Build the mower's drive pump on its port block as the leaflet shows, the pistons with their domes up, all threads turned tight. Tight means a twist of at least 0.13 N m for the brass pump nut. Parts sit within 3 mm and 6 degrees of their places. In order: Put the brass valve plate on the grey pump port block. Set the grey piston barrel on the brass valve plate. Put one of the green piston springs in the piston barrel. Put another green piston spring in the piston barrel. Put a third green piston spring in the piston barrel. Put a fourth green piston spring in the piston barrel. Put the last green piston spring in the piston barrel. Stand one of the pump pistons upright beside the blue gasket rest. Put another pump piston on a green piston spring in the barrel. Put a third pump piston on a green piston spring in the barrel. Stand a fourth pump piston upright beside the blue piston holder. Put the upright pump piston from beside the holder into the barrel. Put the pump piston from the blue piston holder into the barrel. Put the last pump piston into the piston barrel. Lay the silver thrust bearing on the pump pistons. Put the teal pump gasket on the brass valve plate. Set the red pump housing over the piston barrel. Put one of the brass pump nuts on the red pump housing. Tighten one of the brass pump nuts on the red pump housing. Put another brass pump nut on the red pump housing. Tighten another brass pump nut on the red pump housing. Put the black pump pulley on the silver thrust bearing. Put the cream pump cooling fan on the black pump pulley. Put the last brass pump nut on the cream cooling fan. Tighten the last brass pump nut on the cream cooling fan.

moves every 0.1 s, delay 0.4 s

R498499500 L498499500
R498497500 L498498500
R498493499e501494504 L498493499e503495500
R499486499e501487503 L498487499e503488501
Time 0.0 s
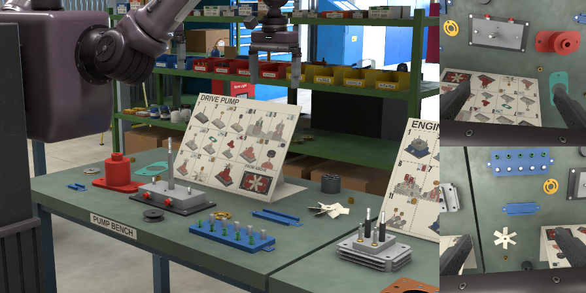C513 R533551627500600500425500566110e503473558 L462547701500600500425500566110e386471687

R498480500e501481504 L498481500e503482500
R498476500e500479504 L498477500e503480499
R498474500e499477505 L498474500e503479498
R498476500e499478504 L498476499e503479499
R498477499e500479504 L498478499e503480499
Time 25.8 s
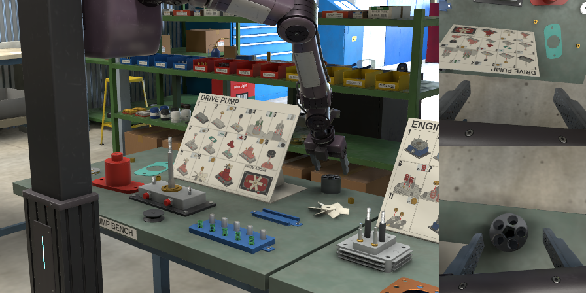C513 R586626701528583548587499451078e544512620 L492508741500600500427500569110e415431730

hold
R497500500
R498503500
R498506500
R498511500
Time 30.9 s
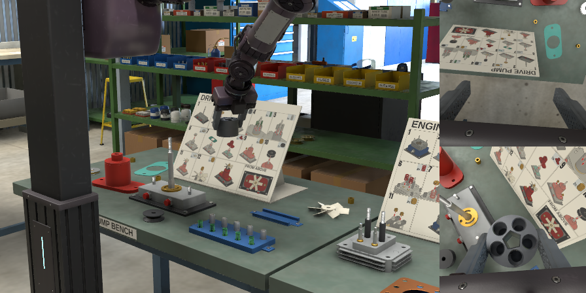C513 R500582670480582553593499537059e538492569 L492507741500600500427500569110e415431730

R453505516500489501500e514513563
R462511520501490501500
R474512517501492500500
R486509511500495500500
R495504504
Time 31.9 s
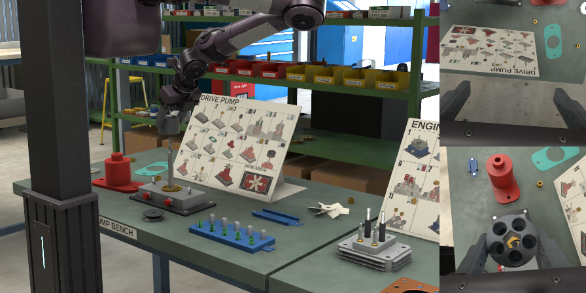C513 R464585681464582544578500563059e548502608 L491507741500600500427500569110e415431730

R499499501
R500499501
hold
R499498499
hold
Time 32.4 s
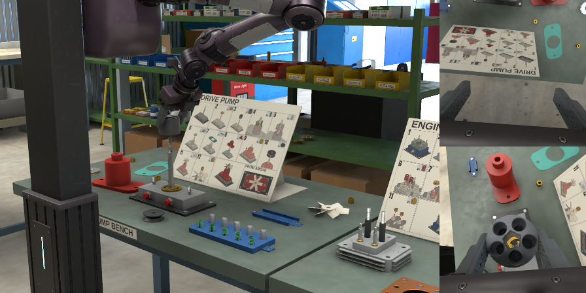C513 R464585681464582544578500563059e548502608 L491507741500600500427500569110e415431730

hold
R499501499
R499505499
R499513499
R499521499
R499529498
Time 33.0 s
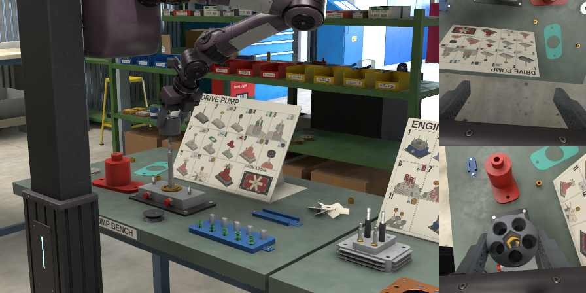C513 R465585681464582544578500563059e547503608 L491507741500600500427500569110e415431730

R499533498
R499535499
R499535499
R499533499e494514509
R500529498
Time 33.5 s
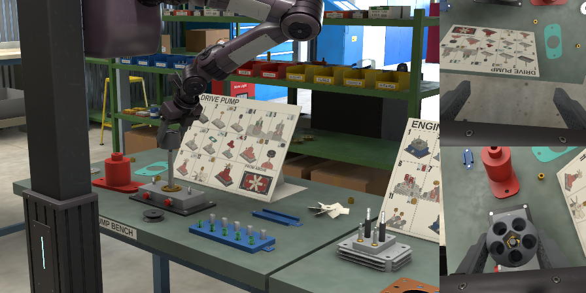C513 R464599681464582545578500563059e545510609 L491507741500600500427500569110e415431730

R499522499
R499516499
R499513499
R499512499
R500510499
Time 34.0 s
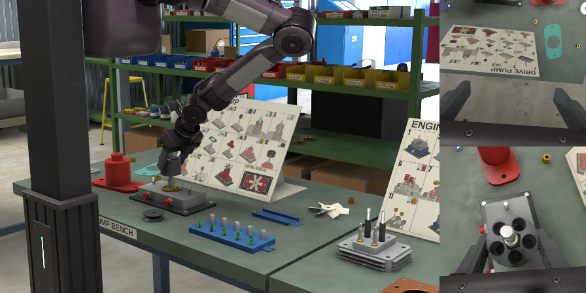C513 R465617681464582545578500563059e542519613 L491507741500600500427500569110e415431730

R500509499
R499505499
R499502499
hold
hold
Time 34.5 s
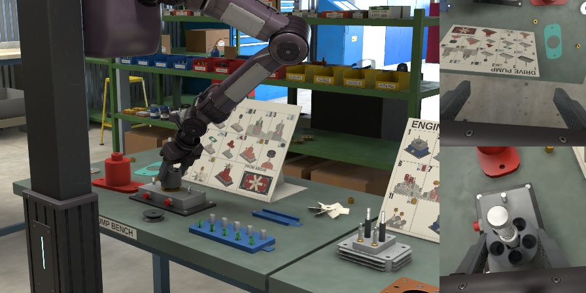C513 R465624681464582544578500563059e540522614 L491507741500600500427500569110e415431730

R499501499500500499512
hold
R499501499500500500500
hold
hold
hold
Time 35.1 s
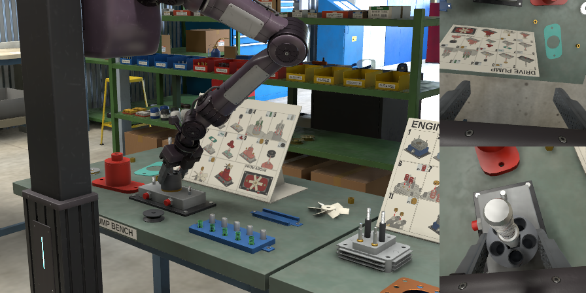C513 R464625681465582545578499563059e539523614 L491507741500600500427500569110e415431730

R500498499
R501495498
R505490493
R510485486e507489477
R515483476499499499500e508486466
R518485467497499498500
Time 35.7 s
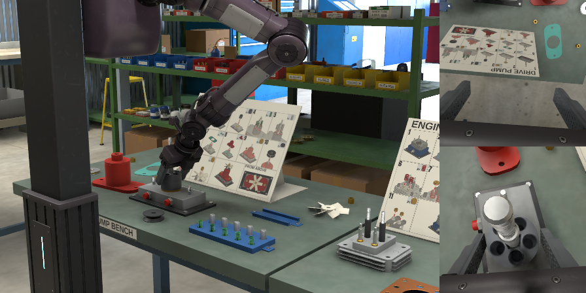C513 R465625681465582545578500563071e540522614 L491507741500600500427500569110e415431730

R519491459495498495460
R517498453492497493460e500486465
R516503451491497492460
R515505449490496492500
R515507449490496491500e494490471
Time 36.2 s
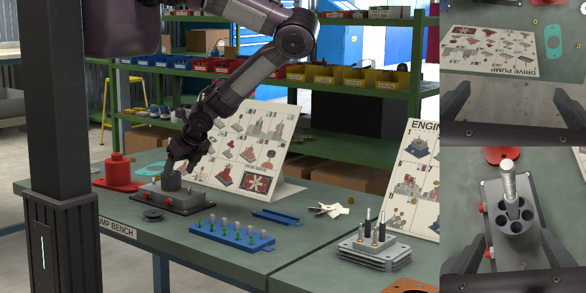C513 R472617669466584542577500564071e543514597 L491507741500600500427500569110e415431730

R516510449490496490470
R515512450490496491500
R514513453491497491500
R511512461493497492500e493498484
R508509475495498495500e495500489
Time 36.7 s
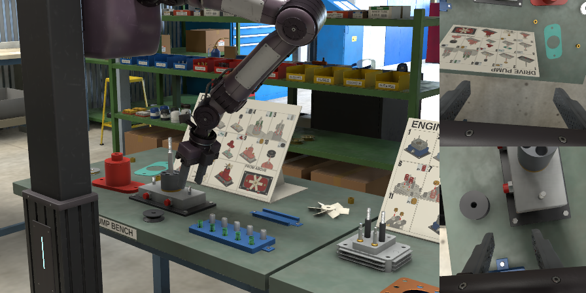C513 R481620641478595524573500569034e540508579 L492507741500600500427500569110e415431730

R504505486497499497500
hold
R499500499
hold
hold
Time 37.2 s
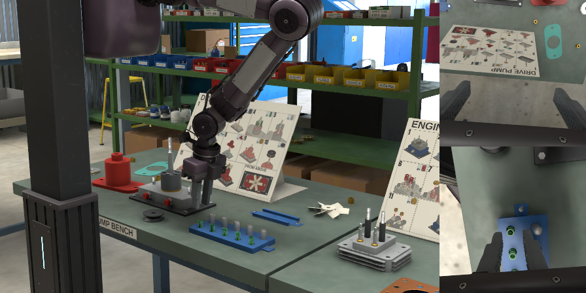C513 R488626621489599510569500573026e538506573 L491507741500600500427500569110e415432730

R498503500
R498508500
R498513500
R498517500
R499517500
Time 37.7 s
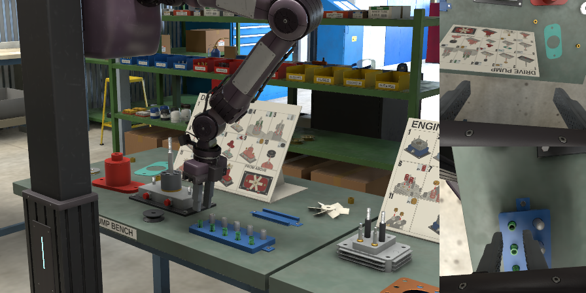C513 R488627621490599510569500573026e538507573 L491507741500600500427500569110e415432730

R499513500
R499508500
R499504500
R499502499
hold
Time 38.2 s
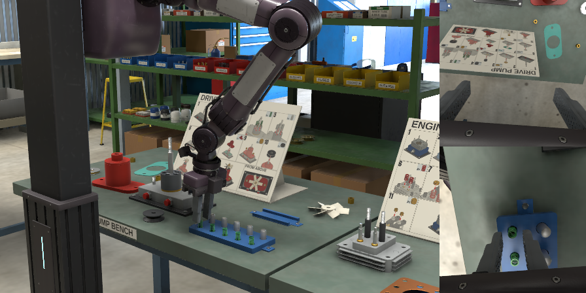C513 R488635621490599510569500573026e538512578 L492507741500600500427500569110e415431730

hold
R498499500500500500474
hold
R499499500
hold
hold
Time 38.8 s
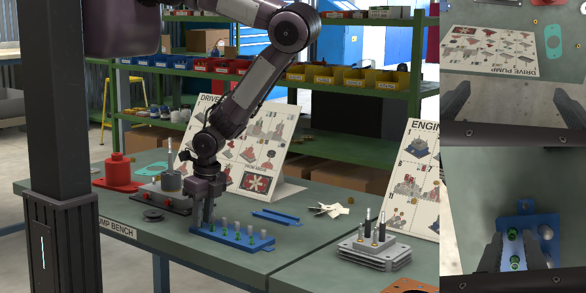C513 R488636620490599510569500573026e538513578 L491507741500600500427500569110e415431730

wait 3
R498496500
R498490502
R496483510
R493477520
R491474530
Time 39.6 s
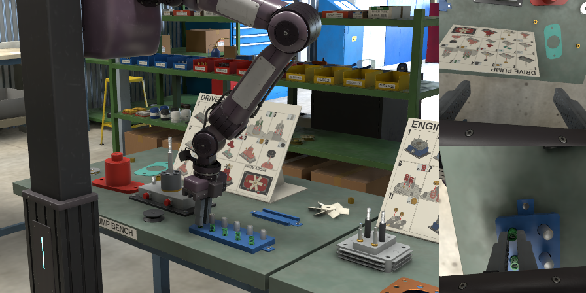C513 R488636620490599510569500573010e538513578 L491507741500600500427500569110e415432730

R488474538
R486476542
R485478544
R485481545
R485483546e501514554
